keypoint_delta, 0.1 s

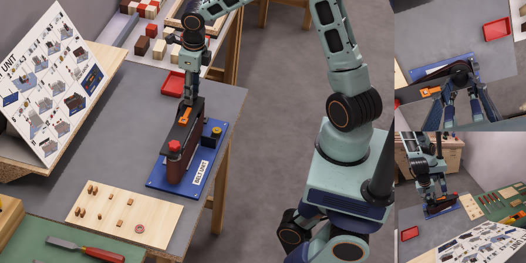R 25 1234 1399, 0 100 0, 32 0 95, 47. Base. Camera 1400, 2 71 71, 100 -3 0

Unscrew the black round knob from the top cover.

R500500501485500507514500493 B500500500
